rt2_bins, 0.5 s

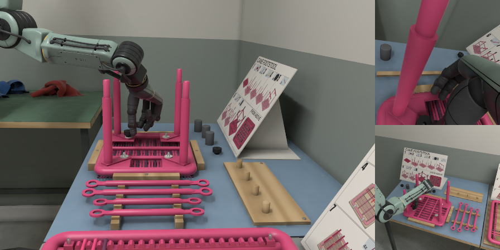R 494 116 60, -18 6 -98, 36 93 -1, 47, tips 5 17 148, 31 83 150, 8 82 150, -13 49 80. Base. Camera 834 -946 372, -17 95 -27, 98 18 3

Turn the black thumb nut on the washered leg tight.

0 136 132 137 128 128 128 189 137 138 126 128 128 128 128 128 128 128 128 128 128 128 128
